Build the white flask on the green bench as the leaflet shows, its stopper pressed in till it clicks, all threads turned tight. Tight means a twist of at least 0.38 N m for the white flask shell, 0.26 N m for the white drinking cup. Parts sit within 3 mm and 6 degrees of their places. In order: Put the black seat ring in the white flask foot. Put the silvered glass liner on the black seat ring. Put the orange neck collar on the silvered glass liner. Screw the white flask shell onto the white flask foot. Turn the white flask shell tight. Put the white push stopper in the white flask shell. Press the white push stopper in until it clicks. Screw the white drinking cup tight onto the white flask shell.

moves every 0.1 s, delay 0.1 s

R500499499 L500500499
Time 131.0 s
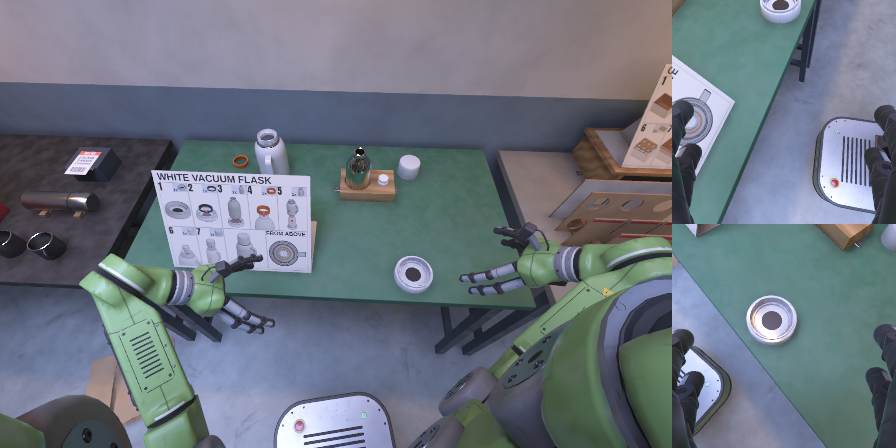C555 R582642333457577547566491575126t518426647i518574647m482574647r482426647e553625261 L457649317566571523528505404126t518574647i518426647m482426647r482574647e450632239

B503500502
B509500508
B518501516
B528502523
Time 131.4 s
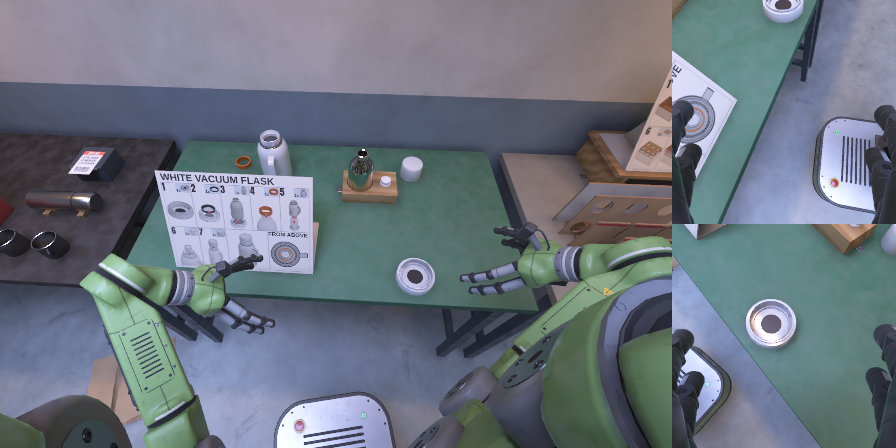C555 R582641334457577547566491575126t518426647i518574647m482574647r482426647e553625261 L457649318566571524528505404126t518574647i518426647m482426647r482574647e450632240

B536503530
B543503536
L498501503 B549504542
B553504545
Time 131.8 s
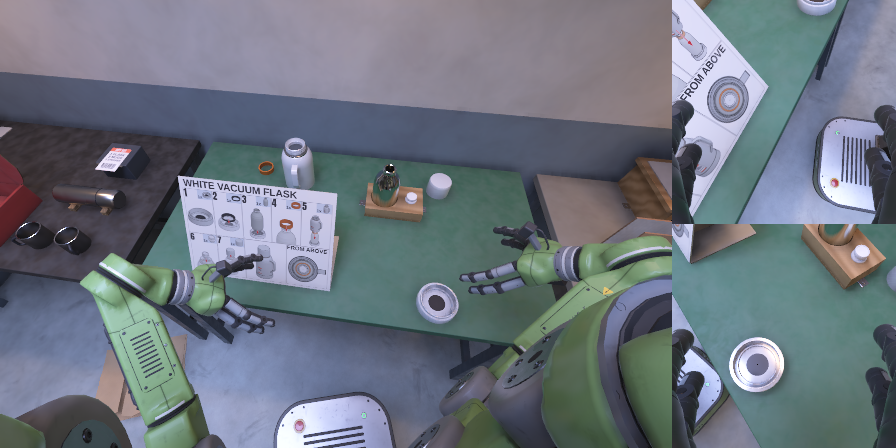C555 R582642333457577547566491575126t518426647i518574647m482574647r482426647e553625258 L457649318566571523528505404126t518574647i518426647m482426647r482574647e451632238

B556505548
B558505549
B558505549
B556505548
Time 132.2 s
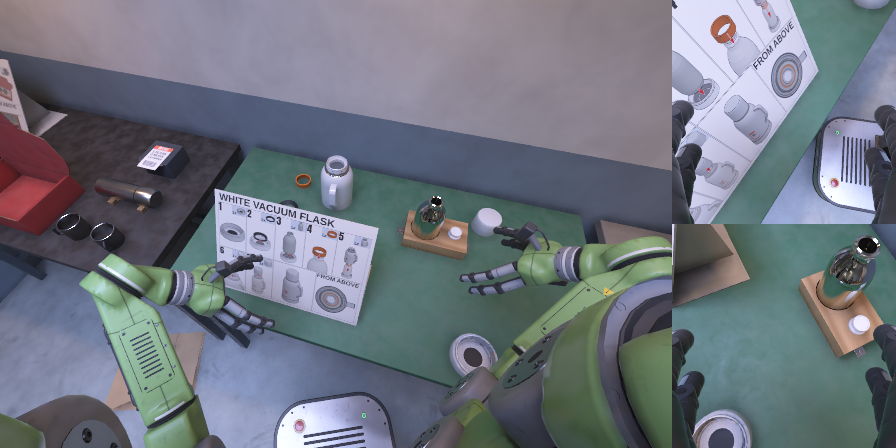C555 R582642333457577547566491575126t518426647i518574647m482574647r482426647e553625257 L457649317566571523528505404126t518574647i518426647m482426647r482574647e451632237

B553505545
B549504541
B543503536
B535502531
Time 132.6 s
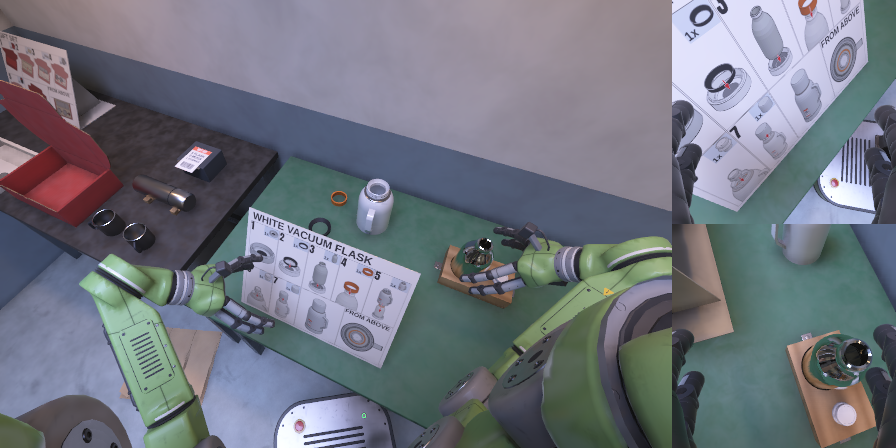C555 R582642332457577547566491575126t518426647i518574647m482574647r482426647e554625257 L457650316566571523528505404126t518574647i518426647m482426647r482574647e451632236

B527502524
B519501516
B510500508
hold
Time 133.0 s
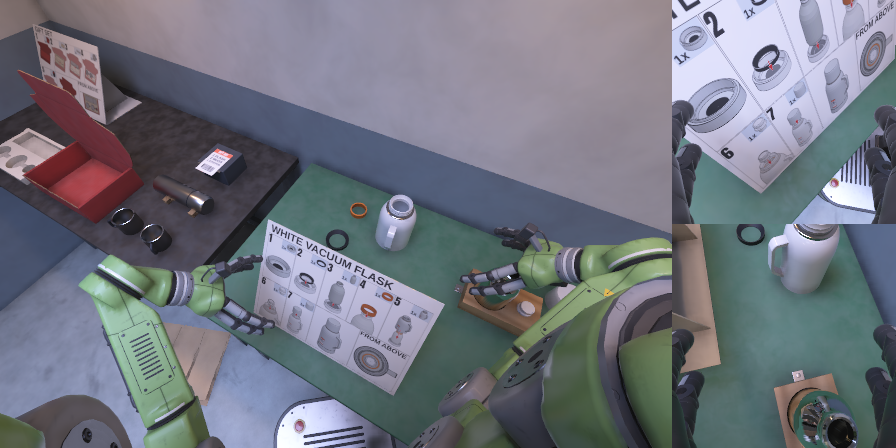C555 R582642332457578547566491575126t518426647i518574647m482574647r482426647e553624259 L458650316566571523528505404126t518574647i518426647m482426647r482574647e451632237

hold
hold
hold
hold
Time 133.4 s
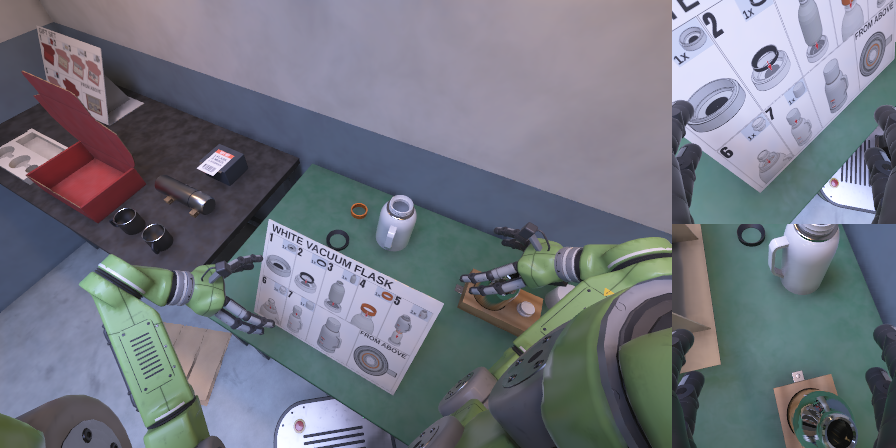C555 R582642333457577547566491575126t518426647i518574647m482574647r482426647e552625262 L457649317566571523528505404126t518574647i518426647m482426647r482574647e450632240

hold
R499500500
hold
hold
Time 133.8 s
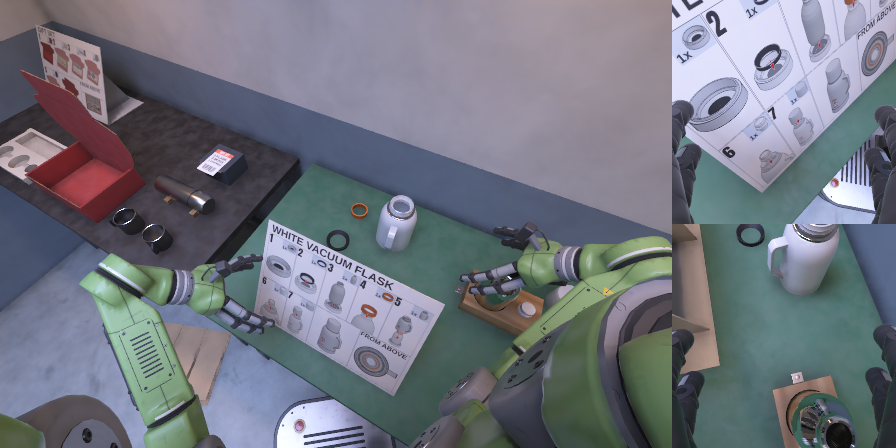C555 R582642333457577547566491575126t518426647i518574647m482574647r482426647e553625261 L457650317566571523528505404126t518574647i518426647m482426647r482574647e451632239

R494489512504490492500t500503500i500497500m500497500r500503500
R486477528509480484500t500509500i500491500m500491500r500509500
R481470539511473479500t500512500i500488500m500488500r500512500
R478466543512468477500t500510500i500489500m500489500r500511500
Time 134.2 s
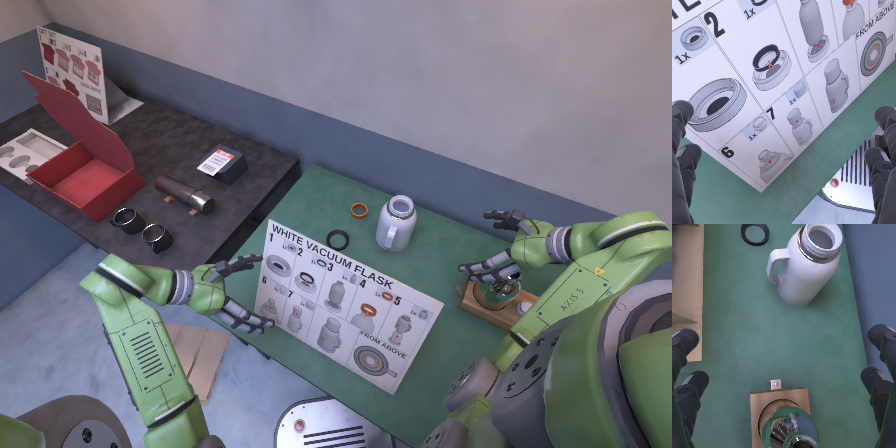C555 R578636341461580545548476585119t518432647i518567647m482567647r482433647e554624264 L457649317566571523528505404126t518574647i518426647m482426647r482574647e450632240

R475467545513465475500t500507500i500489500m500489500r500511500
R472470545514463475500t500506500i500489500m500489500r500511500
R469476545514461476500t500505500i500490500m500490500r500510500
R466482545514460476500t500506500i500496500m500496500r500504500
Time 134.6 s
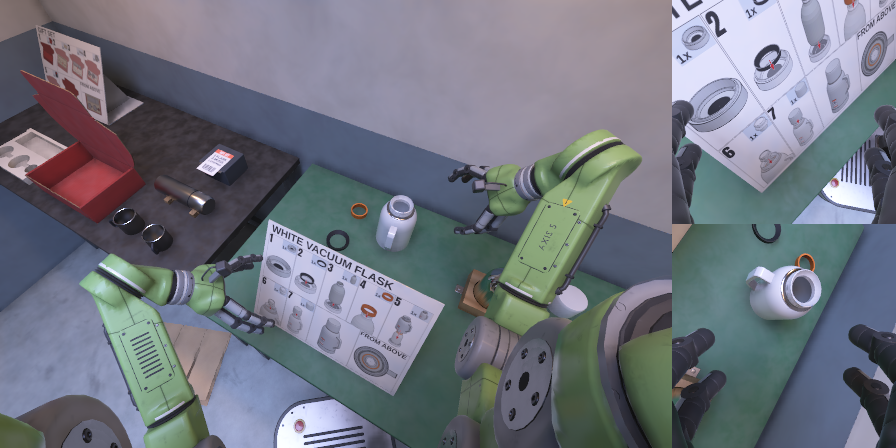C555 R565622363468586540477452584093t518444647i518552647m482552647r482448647e558613281 L457650317566571523528505404126t518574647i518426647m482426647r482574647e450632239

R463489544514459477500t500507500i500497500m500497500r500503500
R461496543514459477500t500500501i500494500m500494500r500506500
R460505537514458477500t500510500i500477498m500477498r500523498e485492522
R461514529512456477500t500501500i500500499m500500499r500500499e483494515 Le500499500
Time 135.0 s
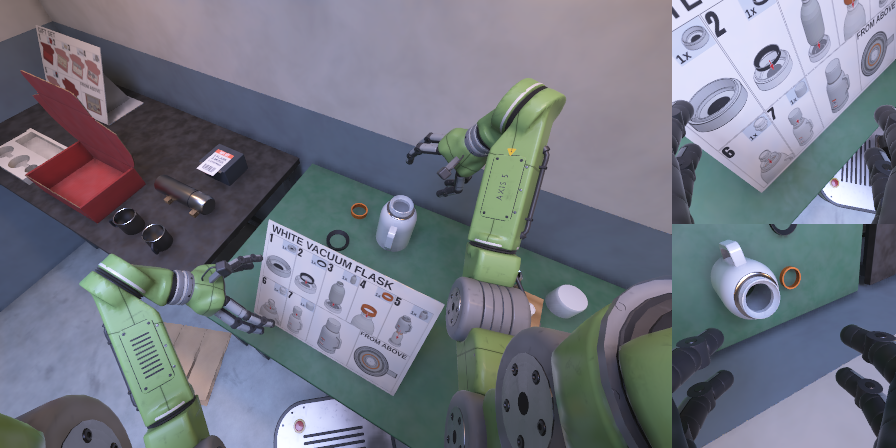C555 R549622382474588539419458541079t518448648i518544647m482544647r482456647e553608294 L457650317566571523528505404126t518574647i518426647m482426647r482574647e451632239

R463524520509456477500t500508499i500495500m500495500r500505500
R464531513507456477500t500498499i500512500m500512500r500488500
R466537507505455477500i500507500m500507500r500493500
R467542503504454478500
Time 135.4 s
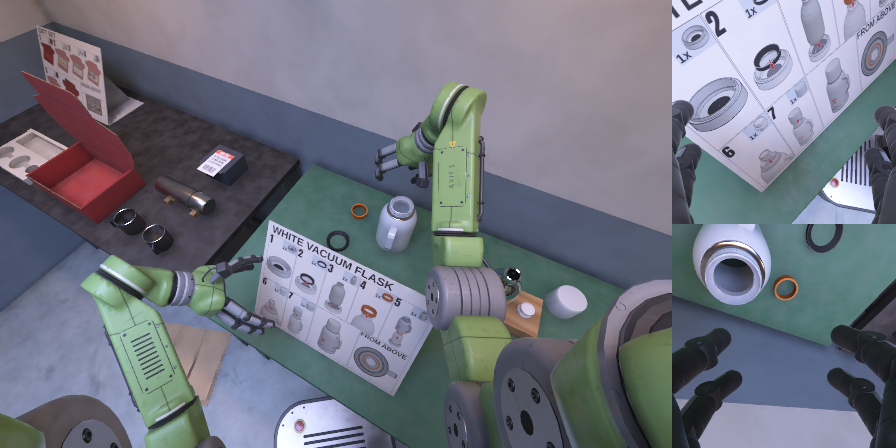C555 R535633388480592533402485484075t518453647i518544647m482544647r482456647e548608298 L457650317566571523528505404126t518574647i518426647m482426647r482574647e451632239

R468547499501454480500
R469550495499454481500
R470551493498454483500
R470552492496453485500
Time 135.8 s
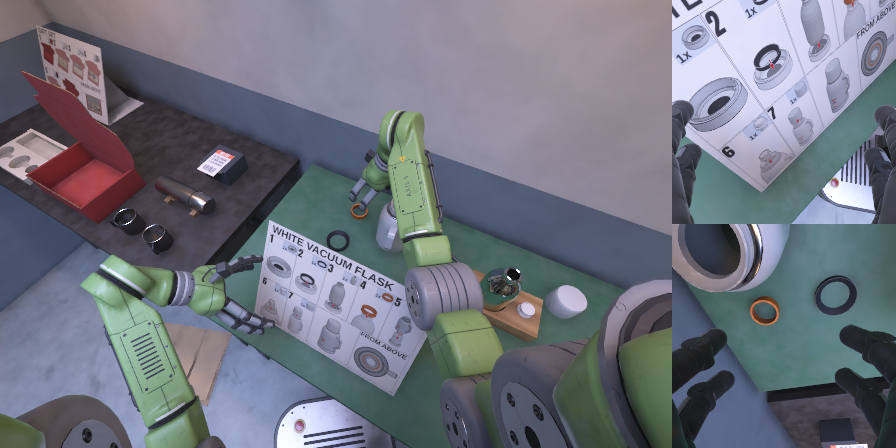C555 R522653388489597522435510424082t518451646i518549647m482549647r482451647e541610299 L457650317566571523528505404126t518574647i518426647m482426647r482574647e451632239

R470552493495453487500
R470552493494453489500
R472549493494455492500
R475543493494460494500
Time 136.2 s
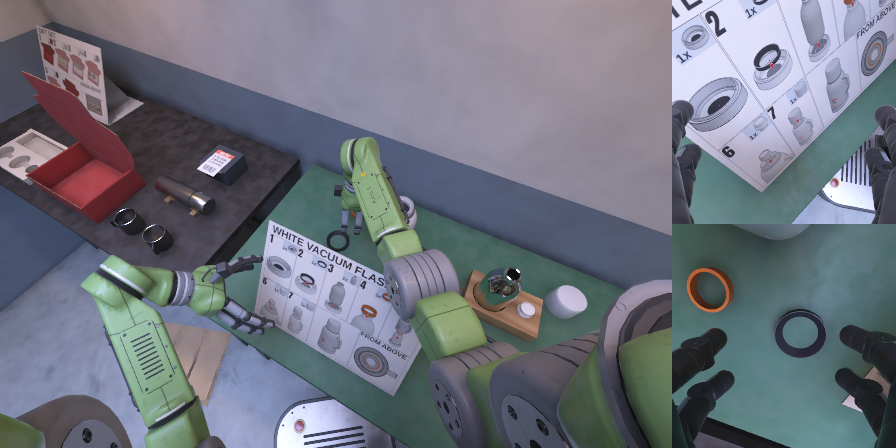C555 R507678385497600507510507401082t518451646i518549647m482549647r482451647e531610307 L457650317566571523528505404126t518574647i518426647m482426647r482574647e451632239

R481533494495469496500
R488523496496478498500
R495512497498489500500
R499503498
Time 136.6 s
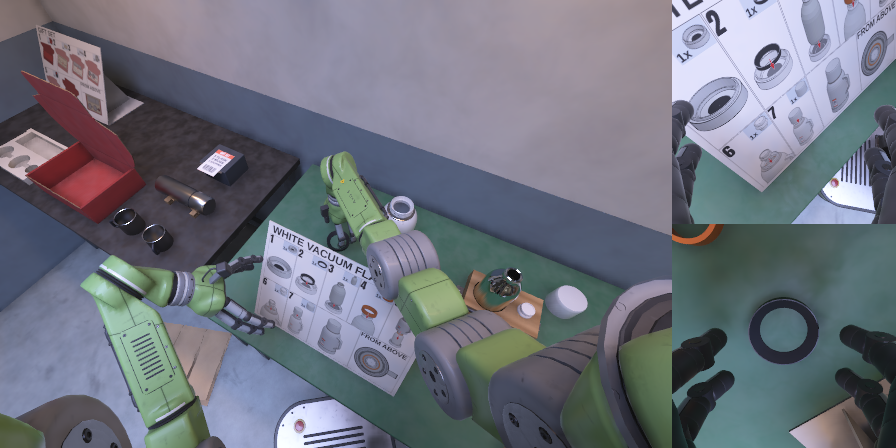C555 R501689383500600499543499410082t518451646i518549647m482549647r482451647e527608312 L458650317566571523528505404126t518574647i518426647m482426647r482574647e451632238

hold
R501499498501500500500
hold
hold
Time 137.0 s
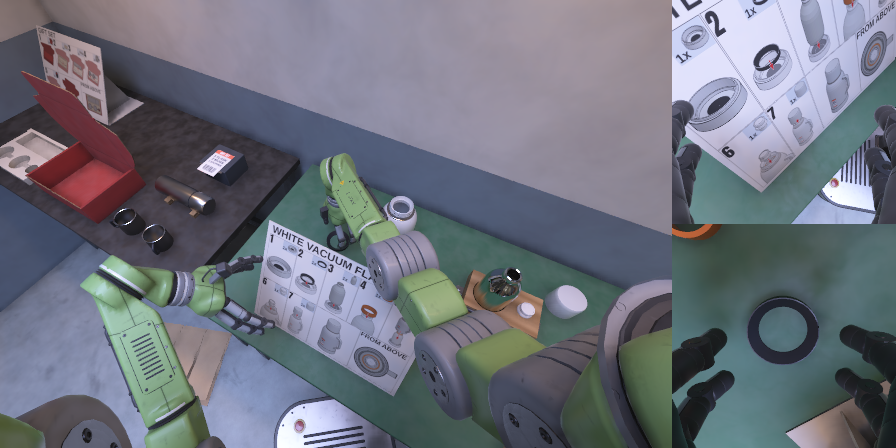C555 R501689383500600500543500410082t518451646i518549647m482549647r482451647e526608312 L457650317566571523528505404126t518574647i518426647m482426647r482574647e451632239

hold
R501500500e499495504 L500497499
Re499492504 L501493499
L501491499
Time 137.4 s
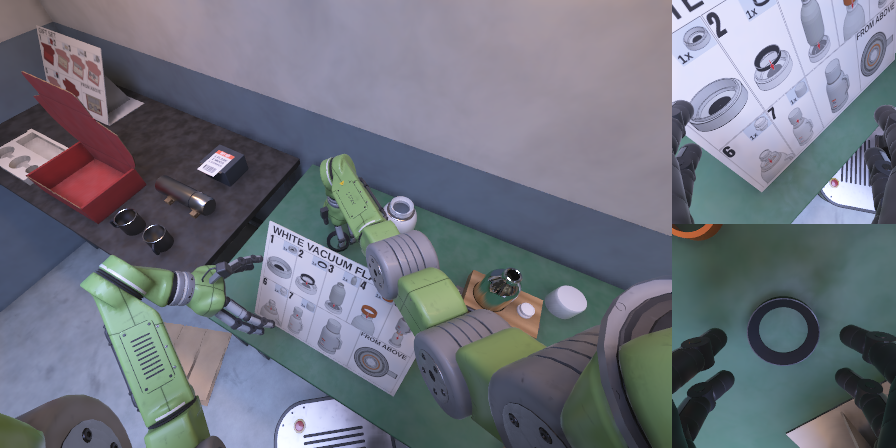C555 R501690383500600500543500410082t518451646i518549647m482549647r482451647e526609312 L457650317566571523528505404126t518574647i518426647m482426647r482574647e451633238

R500499498e499493502 L501492499e499494501
hold
L500499499
hold
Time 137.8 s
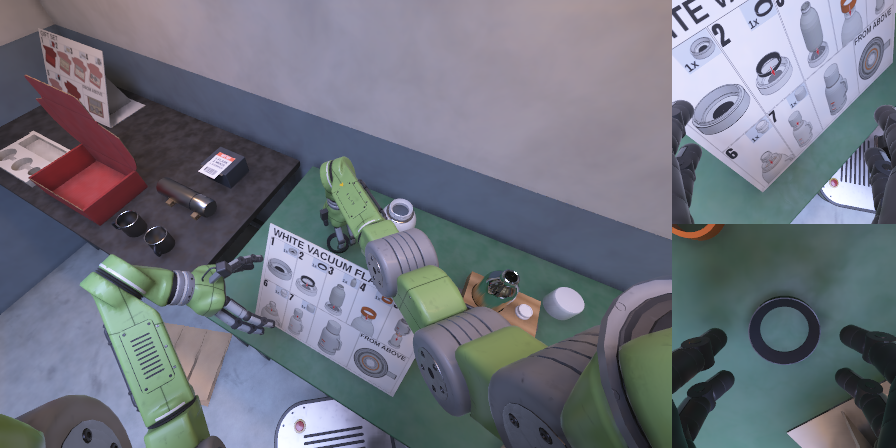C555 R501692383500600500543500410082t518451646i518549647m482549647r482451647e526608313 L458650317566571523528505404126t518574647i518426647m482426647r482574647e451632239

hold
hold
R501509499t500504500i500497500m500497500r500503500
R501518499t500505500i500494500m500495500r500505500
R500522500t500503500i500498500m500498500r500502500
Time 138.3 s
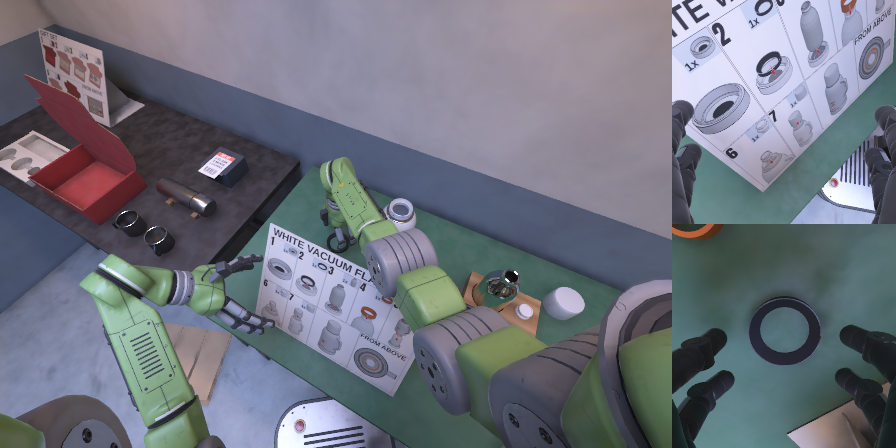C555 R501693383500600500543500410081t518452646i518549646m482549647r482452646e526608313 L457650317566571523528505404126t518574647i518426647m482426647r482574647e451632239

R500522500t500503500i500496500m500495500r500505500
R500519499t500499500i500501500m500500501r500500501
R500514499m500501500r500499500
R501506499t500499500i500501500m500501500r500498500
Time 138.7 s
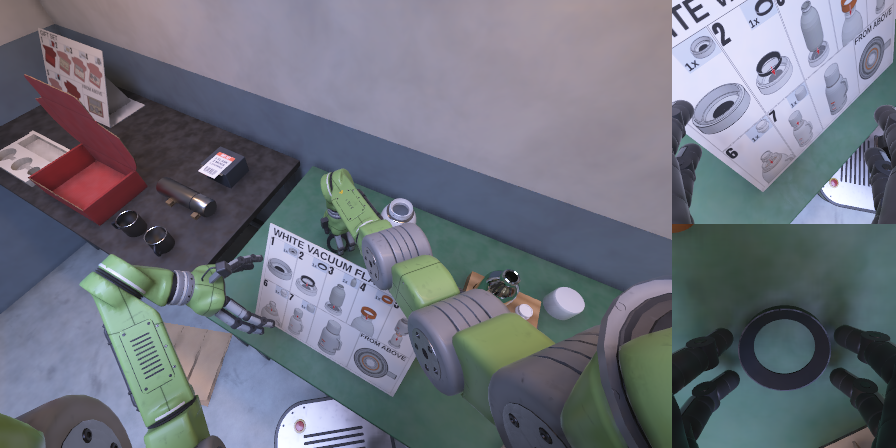C555 R501703383500600500543499410073t518456646i518544646m482544647r482456647e525609317 L457650317566571523528505404126t518574647i518426647m482426647r482574647e451632239

R501501498
hold
Rm500501500
Rt500503500i500497500m500497500r500503500
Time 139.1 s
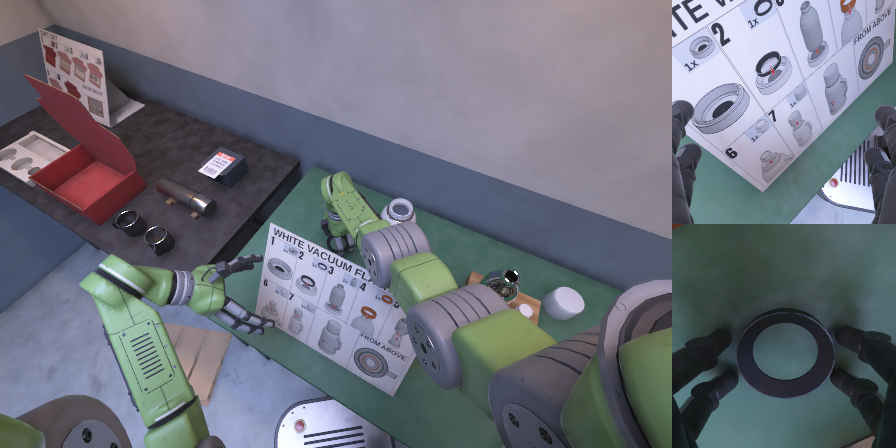C555 R501705383500600500543500410075t518454646i518545646m482545646r482455647e524609317 L457650317566571523528505404126t518574647i518426647m482426647r482574647e451632239

Rt500509500i500491500m500492500r500508500
Rt500501500i500498500m500498500r500502500
Rt500505500i500492500m500492500r500508500
Rt500509499i500486498m500485498r500515498
Rt500514498i500481497m500480497r500520497
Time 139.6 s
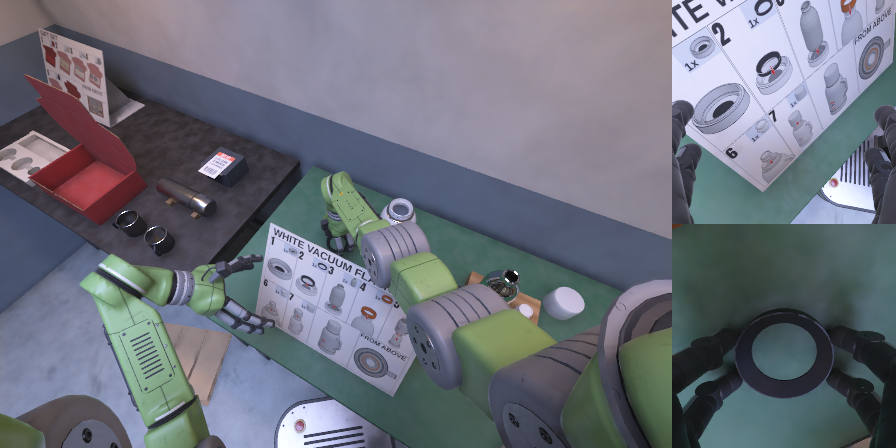C555 R501705383500600500543500410066t518459647i518541646m482541646r482458647e524609317 L457650317566571523528505404126t518574647i518426647m482426647r482574647e451632239

R501498499 L499498499501499501500
R502485497500498500500 L489488501506494503500e501509499
R505469493500496500500r500516498 L479476503511488506500e501517499
R513461483500490500500e505502488 L472466503514483510500e500518502
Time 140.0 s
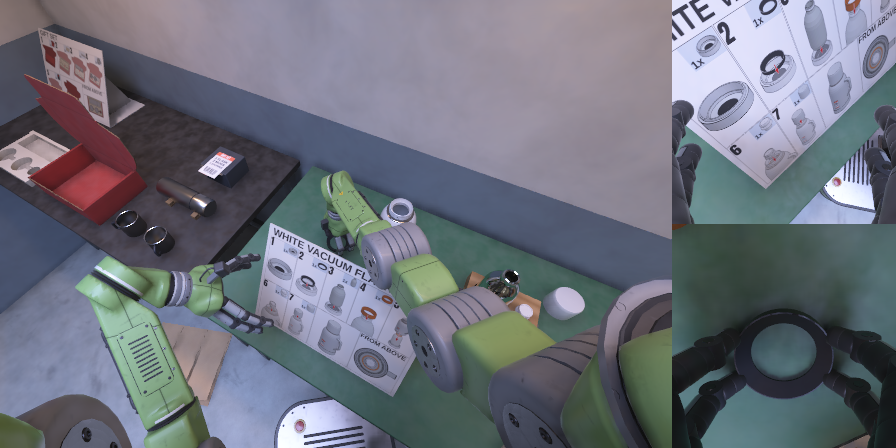C555 R501702383500600500544500410061t519461646i518538646m482538646r482462646e525609315 L455648317564572528532509406126t518574647i518426647m482426647r482574647e451633238

R521459473500483500500e507494488 L469461504514481513500e498515505
R525460467500479500500 L468460508513480516500e494507509
R527462465500478500500e520512457 L467460513510480518500e492497510
R527463466499477500500 L467461516507481519500
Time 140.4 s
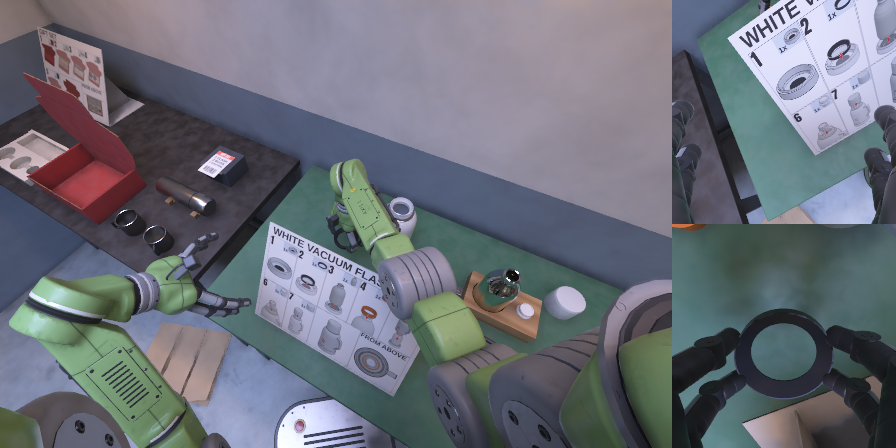C555 R508685374500600501563501422061t519461646i518538646m482538646r482462646e532607301 L441631321538572558552535422126t518574647i518426647m482426647r482574647e451638240

R526462470499476500500 L468462518504481520500
R525461477498475499500 L469464519502482519500
R523461483498475499500e509487486 L472467517500483517500e494492516
R518467489498479499500 L478474513498486514500
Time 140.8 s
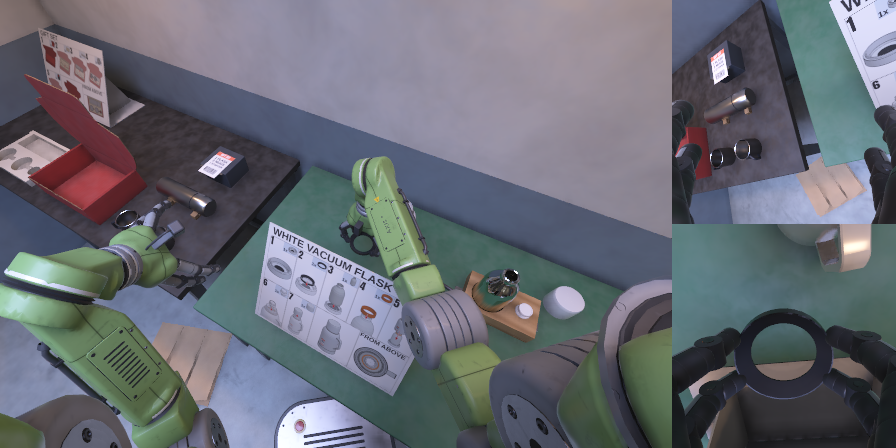C555 R519669362499600501586501449061t519461646i518538646m482538646r482462646e539608286 L425615329500573568558555440126t518574647i518426647m482426647r482574647e445634250

R513476492499485499500 L485480509497490510500
R507487495499492499500e502500499 L492489505
L498496501500499502500
R501498499
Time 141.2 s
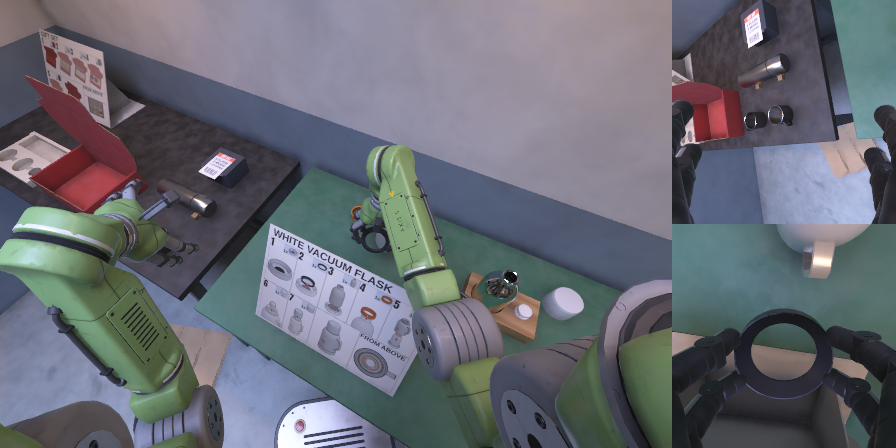C555 R525659358500600501596500471061t519461646i518538646m482538646r482462646e541607283 L417607334479574564558562448126t518574647i518426647m482426647r482574647e444628256

hold
hold
hold
L501499498
R501499498 L501499497
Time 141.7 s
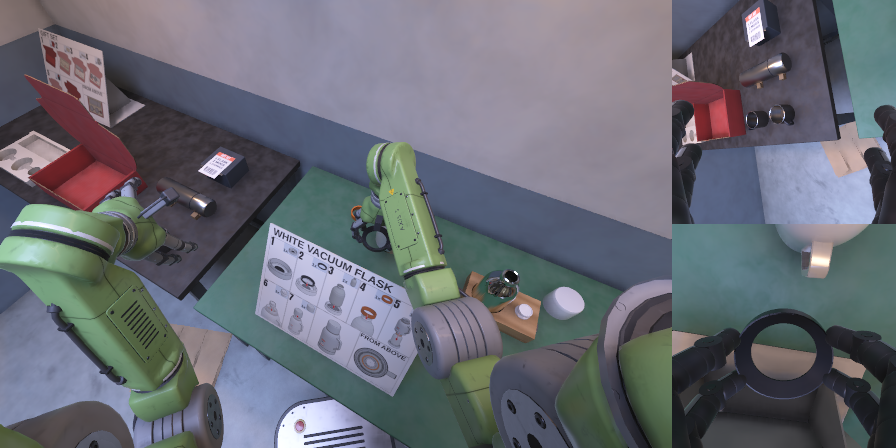C555 R525659358500600500596500470061t519461646i518538646m482538646r482462646e541607283 L418607334479573565558563448126t518574647i518426647m482426647r482574647e444628256

hold
hold
hold
R500500499 B500500498
B499501493
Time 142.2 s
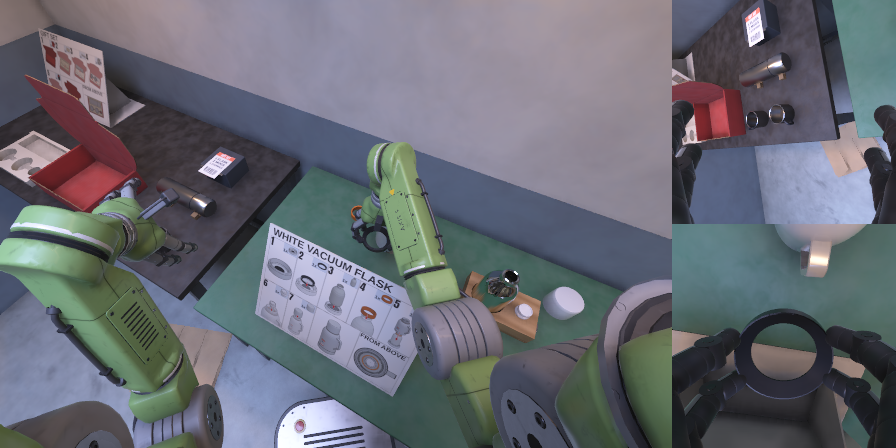C555 R525658358500600500596500470061t519461646i518538646m482538646r482462646e541606283 L418607333479573565558563448126t518574647i518426647m482426647r482574647e444628256

B498502484
B496503475
B495504468
B494505460
